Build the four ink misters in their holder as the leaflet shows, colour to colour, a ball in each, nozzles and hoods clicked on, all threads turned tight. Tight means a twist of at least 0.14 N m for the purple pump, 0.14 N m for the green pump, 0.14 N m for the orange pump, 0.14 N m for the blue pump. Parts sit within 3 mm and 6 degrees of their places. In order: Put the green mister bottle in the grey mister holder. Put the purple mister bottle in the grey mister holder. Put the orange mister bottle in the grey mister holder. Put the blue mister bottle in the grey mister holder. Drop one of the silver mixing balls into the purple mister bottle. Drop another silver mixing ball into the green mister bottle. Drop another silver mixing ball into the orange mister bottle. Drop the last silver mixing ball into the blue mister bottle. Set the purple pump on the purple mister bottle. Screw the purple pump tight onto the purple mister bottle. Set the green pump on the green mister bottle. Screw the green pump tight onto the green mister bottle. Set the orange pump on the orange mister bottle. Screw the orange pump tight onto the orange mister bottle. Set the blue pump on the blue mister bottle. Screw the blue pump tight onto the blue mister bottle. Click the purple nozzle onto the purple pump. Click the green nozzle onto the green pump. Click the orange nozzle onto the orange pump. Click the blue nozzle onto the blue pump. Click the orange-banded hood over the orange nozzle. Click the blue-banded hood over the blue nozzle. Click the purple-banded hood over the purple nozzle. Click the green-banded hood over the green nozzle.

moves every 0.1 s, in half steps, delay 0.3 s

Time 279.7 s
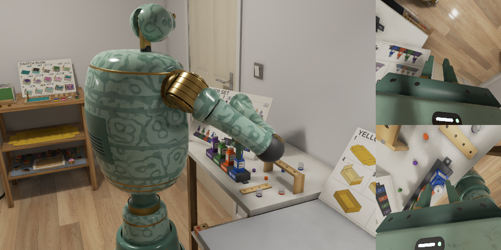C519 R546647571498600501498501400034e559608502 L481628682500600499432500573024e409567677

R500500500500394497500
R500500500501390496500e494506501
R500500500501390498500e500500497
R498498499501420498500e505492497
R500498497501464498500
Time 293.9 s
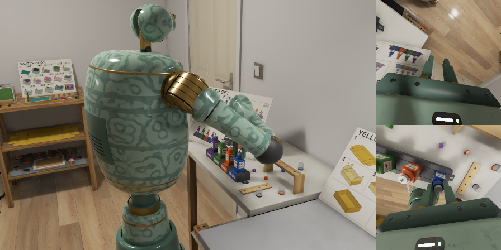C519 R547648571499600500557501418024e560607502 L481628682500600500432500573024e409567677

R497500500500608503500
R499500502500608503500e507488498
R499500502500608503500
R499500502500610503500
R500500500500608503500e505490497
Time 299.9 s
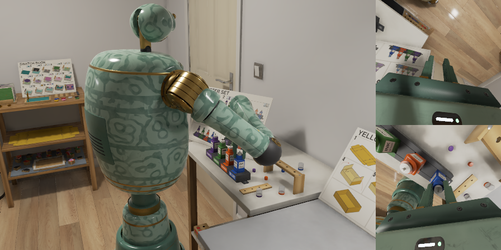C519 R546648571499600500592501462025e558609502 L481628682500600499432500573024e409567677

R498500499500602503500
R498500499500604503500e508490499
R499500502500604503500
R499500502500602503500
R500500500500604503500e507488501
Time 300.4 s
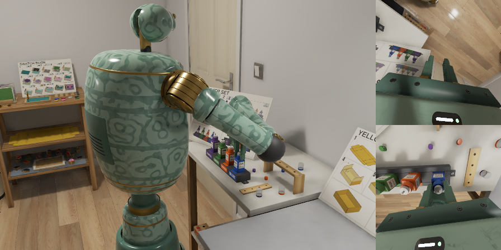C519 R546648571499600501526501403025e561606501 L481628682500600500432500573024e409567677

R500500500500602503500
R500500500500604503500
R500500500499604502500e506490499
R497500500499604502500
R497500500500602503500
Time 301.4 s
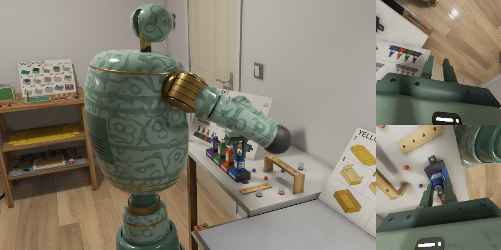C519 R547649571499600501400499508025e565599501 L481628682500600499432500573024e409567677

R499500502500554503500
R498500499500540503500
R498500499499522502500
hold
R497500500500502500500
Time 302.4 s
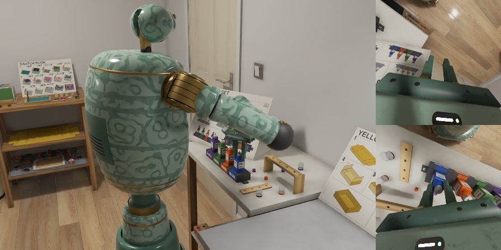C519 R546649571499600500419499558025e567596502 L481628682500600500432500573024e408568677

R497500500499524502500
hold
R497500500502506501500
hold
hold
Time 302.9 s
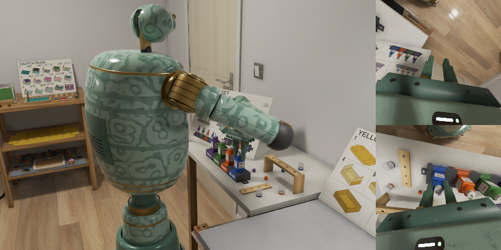C519 R547649571499600500432499573025e567596502 L481628682500600500432500573024e408568677

R497500500502500501511
hold
hold
hold
R501492498
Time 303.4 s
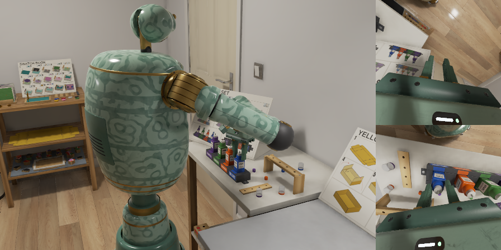C519 R546649571499600501432499573035e567596502 L481628682500600499432500573024e408568677

R501480498
R500466500
R498452499
R500448500498486499500
R500450500498462499500e510476510
R503452503500444500500e505484509
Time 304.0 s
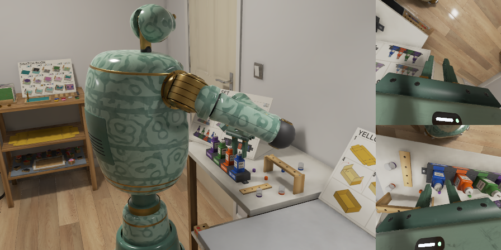C519 R546644571499600501432498573035e569592502 L481628682500600500432500573024e408568677

R509454508500436500500
R518464512498434499500
R526480519498436499500
R533496522498436499500e493516518
R533514522498436499500e486532517
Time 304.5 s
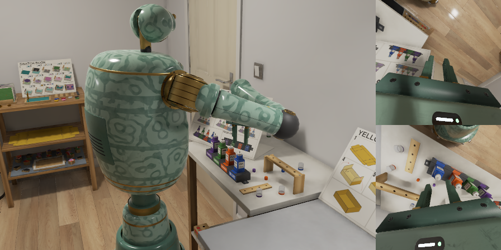C519 R549630573499600500406499533035e571587505 L481628682500600500432500573024e408567677

R529526521501436498500e483540514
R526532519501438498500e480542512
R526536516500438497500e477544512
R524540515500436497500
R520542514501436498500
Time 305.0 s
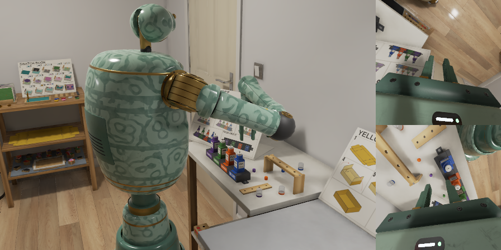C519 R556633578499600500402499480035e567594509 L481628682500600499432500573024e409568677

R517542511501436498500
R515544510501436498500
R514544509500438497500e467544509
R511546509501438498500
R509548508501436498500
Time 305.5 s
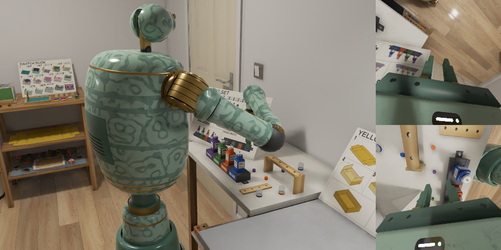C519 R562645582499600499435499424035e561605512 L481628682500600500432500573024e408567677

R509546505503438497500
R506544502503440497500
R503538503501448498500
R502528501501460498500
R500518500501474498500
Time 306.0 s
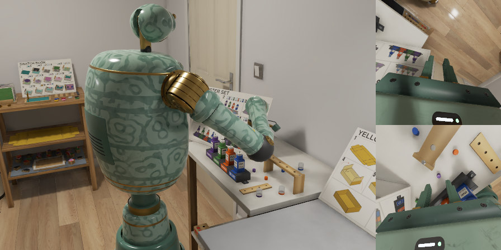C519 R565657584499600500487500401035e553614514 L481628682500600500432500573024e408567677

R501510498500486497500
R500506500500494500500
R500502500500498500500
hold
hold
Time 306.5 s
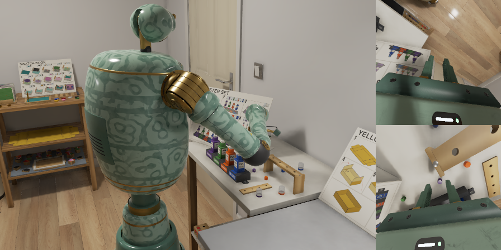C519 R565662584500600500510500401035e551615515 L481628682500600500432500573024e408567677

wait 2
R497508497
R494518495
R495524493
R497524495
R497524497e486514499
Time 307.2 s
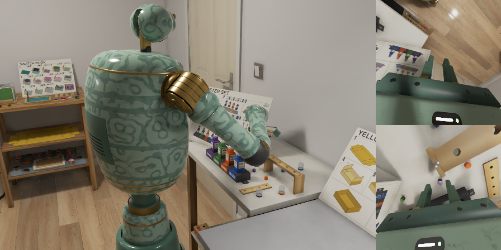C519 R565663584500600500510500401035e551616514 L481628682500600499432500573024e408567677

R498522499
R498518499
R500510500
hold
hold
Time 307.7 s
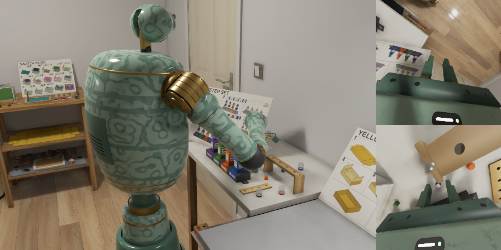C519 R564670583500600500510500401035e548619514 L481628682500600499432500573024e408567677

hold
R500500500500500500464
hold
hold
hold
R498494499
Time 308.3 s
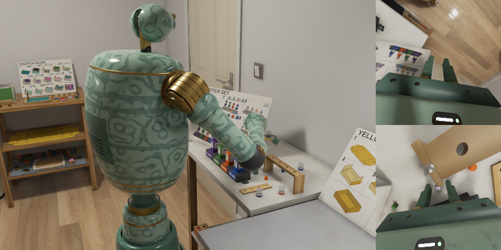C519 R564671583500600500510500401018e548619514 L481628682500600500432500573024e408567677

R498484499
R499458502501510498500
R496428505500526500500
R491406508500540500500
R483396517499548502500
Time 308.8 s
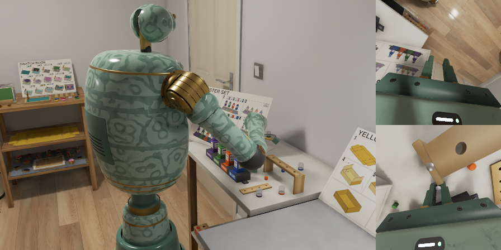C519 R564668583500600500509500400013e549618513 L481628682500600499432500573024e408567677

R471396528499550502500
R462400539500550503500
R451410550500550503500
R439424561500550503500e518430572
R431442570499552502500e499442582
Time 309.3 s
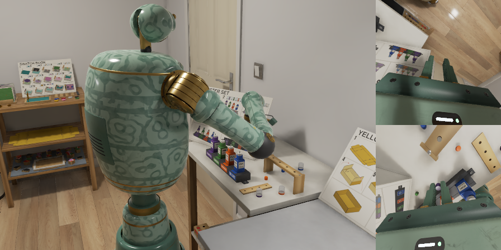C519 R560643588501600500471501404013e560604520 L481628682500600500432500573024e409567677

R425460578499552502500e483450590
R425478581502550501500e468464585
R422496581502550501500e455480582
R427516575502548501500e447498573
R435536569503546500500
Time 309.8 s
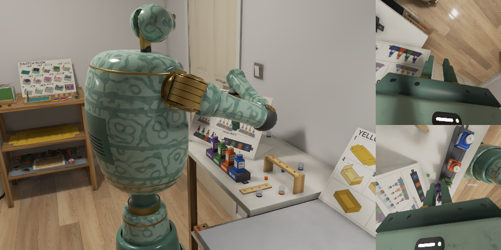C519 R543628607500600499430500429013e559589542 L481628682500600500432500573024e409567677

R454542550503538500500
R474540525503526500500
R490528510503514500500
R499512502502506501500
R500502500
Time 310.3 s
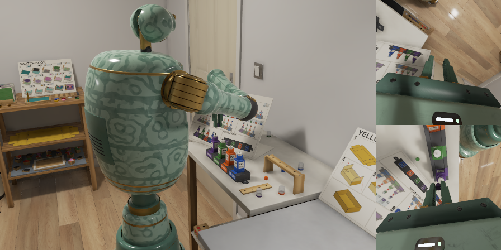C519 R527635624501600499407500463013e546591556 L481628682500600499432500573024e408568677

hold
hold
hold
hold
hold
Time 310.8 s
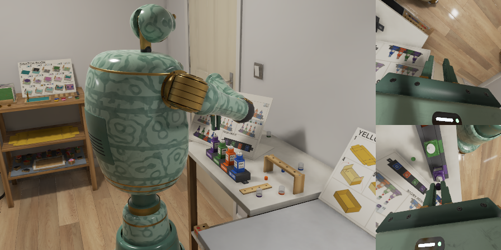C519 R527637625500600500406500466013e546592556 L481628682500600499432500573024e408568677

R497510495
R496518492
R498516493
R500510497
R498506499
R498504499
hold
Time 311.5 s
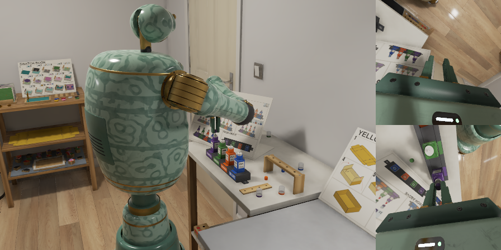C519 R527640624500600500406500466013e546594555 L481628682500600499432500573024e408568677

R501504498
R501508498
R500512500
R500512500
R500514497
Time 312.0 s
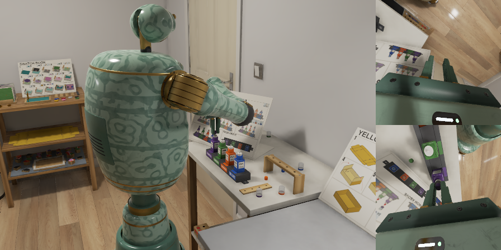C519 R527641624500600500406500466013e545594555 L481628682500600500432500573024e408568677

R500514497
hold
R500504500
R498500499
R498498499
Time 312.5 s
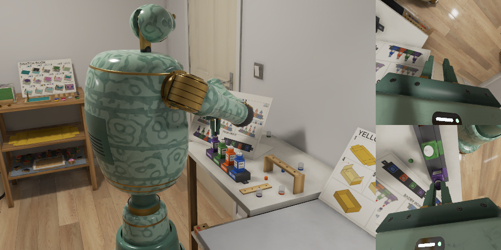C519 R527643624500600500406500466013e545595554 L481628682500600499432500573024e408568677

hold
hold
R501498498500500500519
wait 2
R498500499
R498490499
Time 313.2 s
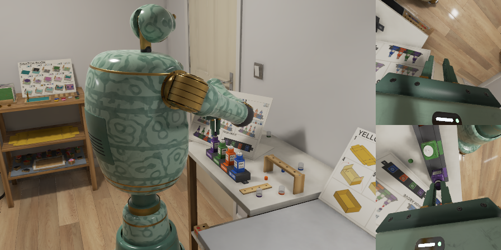C519 R527643624500600500406500466031e545595554 L481628682500600499432500573024e408568677

R498472499
R506458499500488500500
R517450496500468500500
R533460491500452500500e515488492
R551482488500444500500e512506482
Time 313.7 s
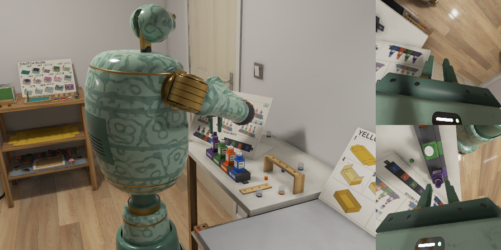C519 R528636623500600500409500460032e547592555 L481628682500600499432500573024e408568677

R561506486500440500500
R562526484498440499500
R557540488500440497500
R550548490501442498500
R542554490501440498500
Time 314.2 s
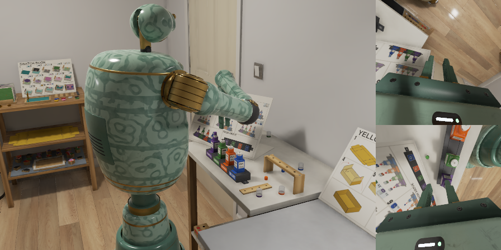C519 R540635620499600500437500422032e550593551 L481628682500600499432500573024e408567677

R535560492501440498500
R528562495501440498500
R521566497501440498500
R513562497501446498500
R506550499501458498500
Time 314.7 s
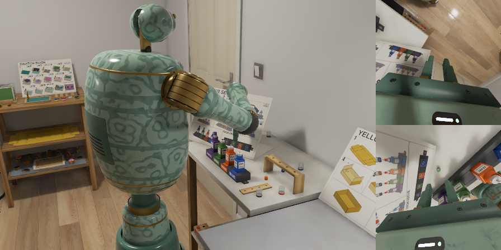C519 R552651618499600500493500400032e548601547 L481628682500600499432500573024e408567677

R501534498501470498500
R500518500501482498500
R500508500
hold
R498500499500500500500
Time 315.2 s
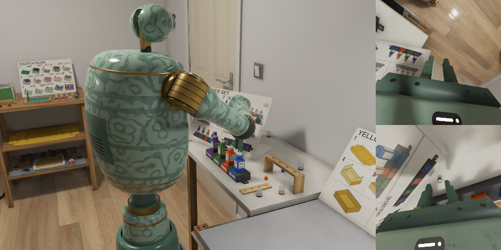C519 R553661618500600500523500403032e545605546 L481628682500600500432500573024e408567677

hold
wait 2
R495496496500508500500
R495496493500518500500
R497500495500518500500
R498504496500514500500
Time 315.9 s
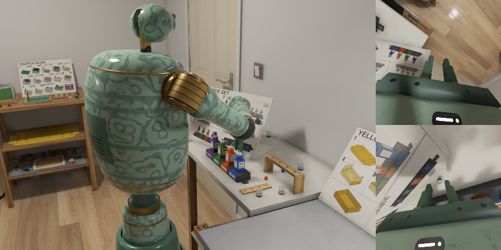C519 R553661617500600500521500402032e545605546 L481628682500600499432500573024e408567677

R498504499500508500500
hold
hold
hold
hold
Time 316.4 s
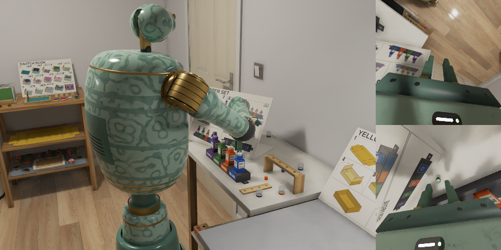C519 R552662617500600500511500401032e545606545 L481628682500600499432500573024e408567677

R500518500
R500534500
R500536500
R500528500
R498520499
R498510499
R500504500
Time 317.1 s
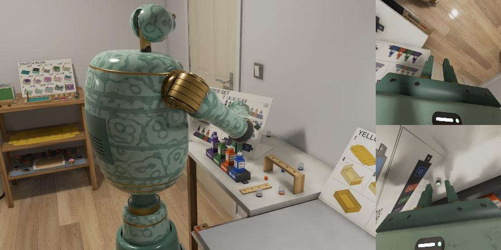C519 R552669617500600500511500401032e543607546 L481628682500600499432500573024e408567677

hold
hold
hold
R501498498500500500468
hold
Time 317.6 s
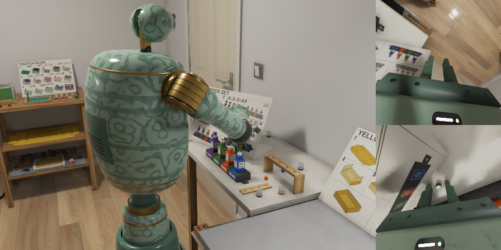C519 R552671617500600500511500401032e542608546 L481628682500600499432500573024e408567677

hold
R498500499
R498494499
R498482499
R500466500500512500500
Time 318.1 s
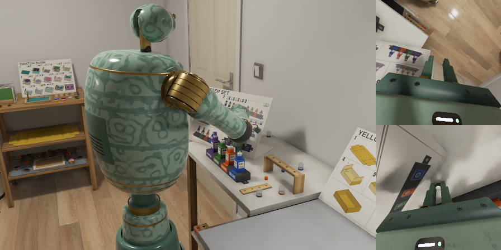C519 R552671617500600500511500401012e543608546 L481628682500600499432500573024e408567677

R498454499500534500500
R497446497500550500500
R494440495500558500500
R489436494499562502500
R488434493499564502500
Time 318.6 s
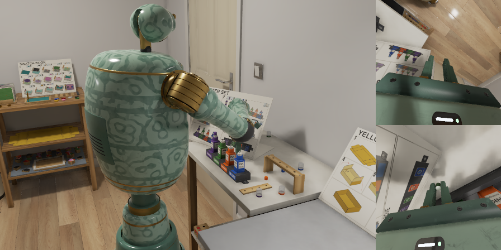C519 R552660617500600501484501401012e545606545 L481628682500600499432501573024e408567677

R486436491499564502500
R484436492499564502500
R479438491499564502500
R477440486499562502500
R473442485500562503500
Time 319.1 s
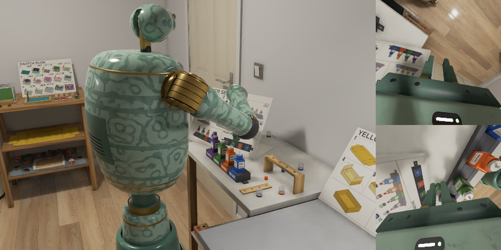C519 R548643615501600501432501427012e549602544 L481628682500600499432500573024e408567677

R470444483500564503500
R463452479499562502500e527456496
R457462477499560502500e524460496
R458488478500560503500e515476494
R468522482499558504500e505500491
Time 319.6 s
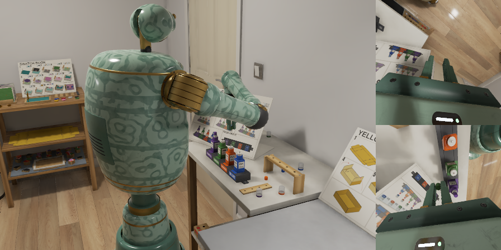C519 R542630611501600501404501471012e557591543 L481628682500600499432500573024e408567677

R479540488499552504500e496516492
R487542494499546502500e495520493
R494530498500532500500
R498518499500518500500
R500508500500508500500
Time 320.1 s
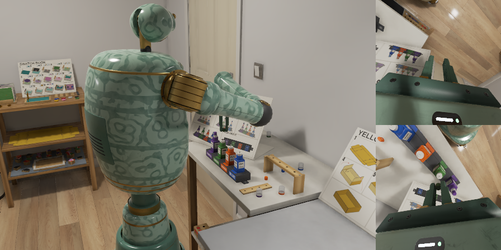C519 R534635607500600500403500523012e558591541 L481628682500600499432500573024e409567677

hold
R498500499
hold
hold
hold
hold
